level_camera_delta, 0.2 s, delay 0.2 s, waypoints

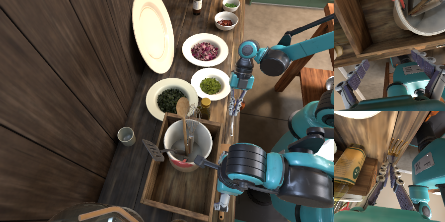R 252 739 393, -11 81 -58, 98 0 -19, 6. L 134 634 86, 0 100 0, 22 0 98, 116. Camera 832, -4 88 48, 100 4 0

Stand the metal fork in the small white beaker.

R498498506501501501494 L500500500500500500500
